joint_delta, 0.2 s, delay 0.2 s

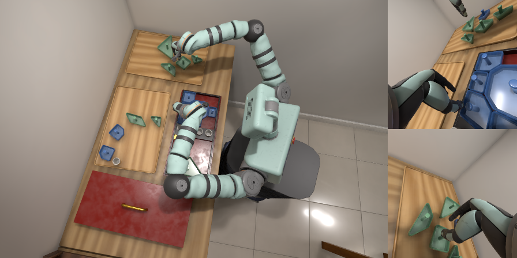R joints 145 63 -109 85 116 -97 112, 679 -230 128, 0 0 -100, 82 -57 0, 13, tips 13 21 104, 13 57 106, 6 36 62. L joints 133 59 -84 117 104 -87 101, 541 31 77, 0 0 -100, -96 27 0, 14, tips 12 -21 105, 12 -58 106, 5 -36 62. Torso joints 73. Base. Camera 352 363 978, 10 -30 -95, -92 -40 3

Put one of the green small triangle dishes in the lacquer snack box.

R500500500500500500500501t500500500i500500500m500500499 L452524494372481511409499t500500500i500501500m500500500 B500500500
